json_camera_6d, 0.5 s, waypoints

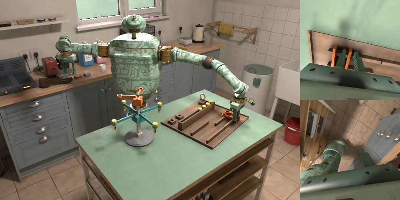R -558 -198 1738, 1 88 48, -98 -10 20, 60. L 550 116 1602, 1 89 46, -70 34 -63, 24. Base. Camera 904, -1 -88 -47
{"right": {"position": [-0.558, -0.198, 1.738], "rotation": [-0.217, 0.469, -0.856, -0.976, -0.095, 0.195], "gripper": 0.060}, "left": {"position": [0.550, 0.116, 1.602], "rotation": [0.717, 0.314, -0.622, -0.697, 0.339, -0.632], "gripper": 0.024}, "base": [0.000, 0.000, 0.000]}

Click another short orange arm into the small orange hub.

{"right": {"position": [-0.558, -0.198, 1.738], "rotation": [-0.217, 0.469, -0.856, -0.976, -0.095, 0.195], "gripper": 0.060}, "left": {"position": [0.550, 0.119, 1.602], "rotation": [0.717, 0.313, -0.623, -0.697, 0.338, -0.632], "gripper": 0.000}, "base": [0.000, 0.000, 0.000]}
